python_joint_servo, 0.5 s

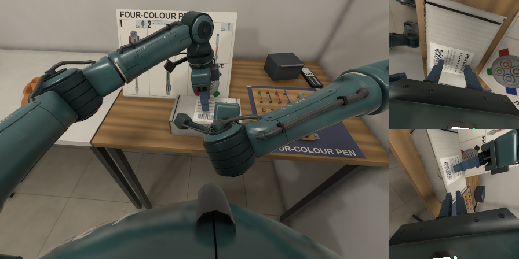R joints 95 18 -107 131 34 -101 27, 427 -38 880, 83 -4 -56, 56 -2 83, 10. L joints 78 9 -68 66 79 -97 142, 537 6 853, -5 -15 -99, 100 -3 -5, 49. Torso joints 280. Base. Camera 107 6 1205, 66 5 -75, 8 -100 0
right.servo_j([1.666, 0.306, -1.872, 2.278, 0.597, -1.768, 0.475])
right.gripper.move(0.010)
left.servo_j([1.365, 0.159, -1.195, 1.150, 1.376, -1.697, 2.481])
left.gripper.move(0.049)
torso.move(0.280)
base.move(0.000, 0.000, 0.000)

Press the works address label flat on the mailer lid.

right.servo_j([1.666, 0.304, -1.872, 2.276, 0.597, -1.769, 0.475])
left.servo_j([1.368, 0.172, -1.229, 1.238, 1.310, -1.686, 2.537])
left.gripper.move(0.056)
